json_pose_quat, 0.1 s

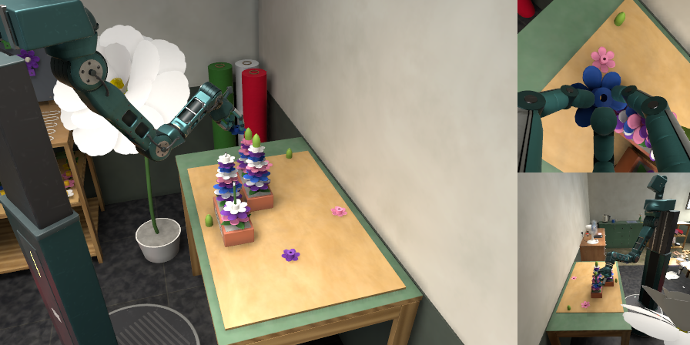R 643 39 967, 50 -17 -85, -33 -94 0, 24, tips 0 -21 142, 16 9 156, 19 -11 99. Base. Camera -376 -1027 1731, 61 57 -55, 68 -74 -1
{"arm": {"position": [0.643, 0.039, 0.967], "rotation": [0.044, 0.947, -0.162, 0.273], "gripper": 0.024, "thumb": [0.000, -0.021, 0.142], "index": [0.016, 0.009, 0.156], "middle": [0.019, -0.011, 0.099]}, "base": [0.000, 0.000, 0.000]}

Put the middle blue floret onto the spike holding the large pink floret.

{"arm": {"position": [0.623, 0.029, 1.028], "rotation": [0.059, 0.941, -0.193, 0.273], "gripper": 0.021, "thumb": [0.000, -0.019, 0.142], "index": [0.013, 0.008, 0.155], "middle": [0.019, -0.010, 0.099]}}
